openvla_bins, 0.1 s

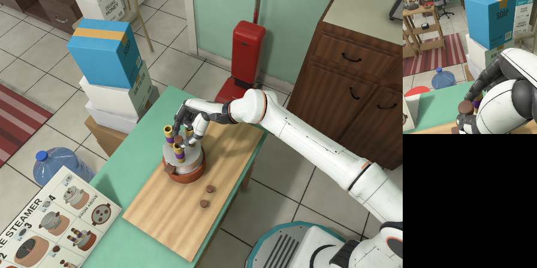R -69 13 888, -52 69 50, -51 -72 47, 11, tips 21 44 176, 22 88 178, 9 64 89, -14 60 80, -31 59 72. Camera 1090, -5 -50 -87

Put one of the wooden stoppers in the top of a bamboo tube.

127 130 130 128 128 128 0 128 128 128 128 128 128 128 128 128 128 128 128 128 128 128
